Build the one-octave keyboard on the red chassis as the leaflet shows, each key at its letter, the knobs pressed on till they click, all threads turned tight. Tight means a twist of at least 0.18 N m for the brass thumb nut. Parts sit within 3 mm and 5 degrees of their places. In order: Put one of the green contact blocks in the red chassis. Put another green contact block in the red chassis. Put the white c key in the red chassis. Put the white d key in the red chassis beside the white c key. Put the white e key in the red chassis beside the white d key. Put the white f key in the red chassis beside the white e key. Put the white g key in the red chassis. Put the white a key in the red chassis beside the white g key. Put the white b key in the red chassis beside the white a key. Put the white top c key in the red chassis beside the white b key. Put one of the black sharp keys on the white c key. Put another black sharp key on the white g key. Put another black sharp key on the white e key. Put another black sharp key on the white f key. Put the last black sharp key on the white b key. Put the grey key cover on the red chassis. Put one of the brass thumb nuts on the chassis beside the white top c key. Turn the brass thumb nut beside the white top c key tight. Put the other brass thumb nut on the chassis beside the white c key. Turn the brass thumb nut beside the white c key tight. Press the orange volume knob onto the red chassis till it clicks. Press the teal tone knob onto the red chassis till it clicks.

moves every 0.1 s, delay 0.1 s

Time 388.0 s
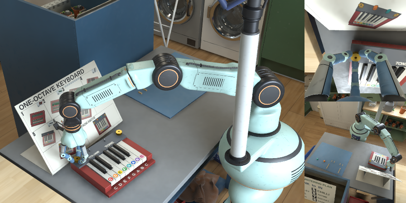C536 R431773524500600500591500541022t500482646i517510647m482509647e512683540

Rt500493500i505503499m495503499
hold
Ri502501500m499502500
R500500500500496500500
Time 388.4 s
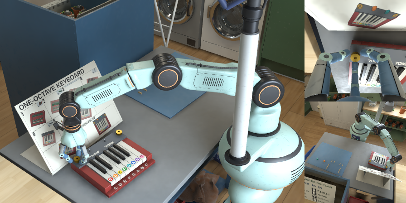C536 R431773524500600500591500541034t500475646i522512646m478512646e512683540

R500500500500475500500
R500500500500453500500
R500500500500442500500
R500500500500441500500
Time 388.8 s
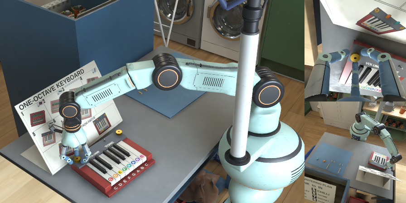C536 R431773524500600500563500578034t500475646i522512647m478513647e512683540

R500500500501440500500
R500500500501440500500
R500500500500441499500
R500500500500441499500
